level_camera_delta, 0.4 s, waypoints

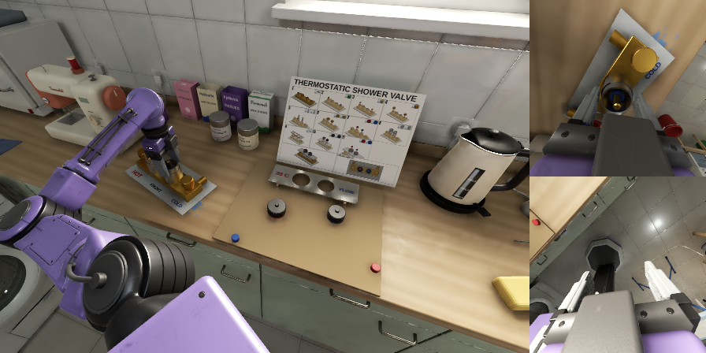R 382 336 -48, 0 100 0, 68 0 -73, 94. L -301 510 547, 0 100 0, -21 0 -98, 62. Base. Head 47 46. Camera 604, 0 72 70, 100 0 0

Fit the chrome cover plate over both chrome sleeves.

R500500500 L500468500500502500500 B500500500
